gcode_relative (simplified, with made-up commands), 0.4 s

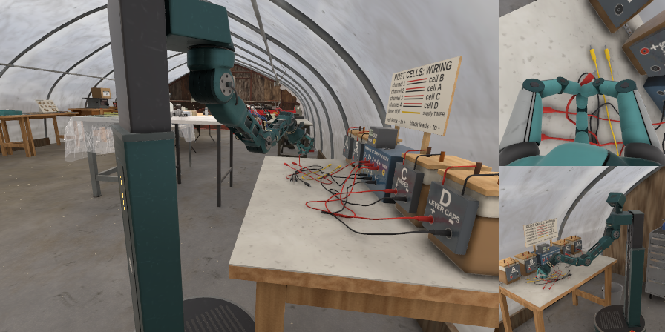R 737 215 80, 63 -29 -72, -36 -93 7, 2, tips 0 -11 137, 6 3 134, -8 5 138. Base. Camera -239 -690 327, 54 81 -25, 84 -55 2

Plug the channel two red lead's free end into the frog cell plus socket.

G91 G1 X-0.5 Y1.5 Z0.1 A0.2 B-0.2 C0.5 S0.0
M100 (base) -48.8 -4.1 9.9
